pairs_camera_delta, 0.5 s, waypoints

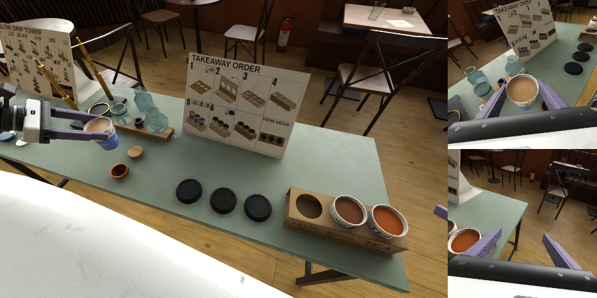R 575 151 441, 3 -28 96, 100 4 -2, 110. L -388 -69 593, 70 4 71, 51 68 -53, 79. Base. Head 23 52. Camera 576, 0 -62 -78

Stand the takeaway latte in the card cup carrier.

R: position x=+5 y=-1 z=+1 rotation rx=+0.1 ry=+1.2 rz=+1.5 | L: position x=+120 y=+35 z=-29 rotation rx=-0.1 ry=+12.5 rz=+15.1 grip=-8 | base forward=+0 left=+0 turn_left=+0.0 | head pan=-0.1 tilt=+0.0
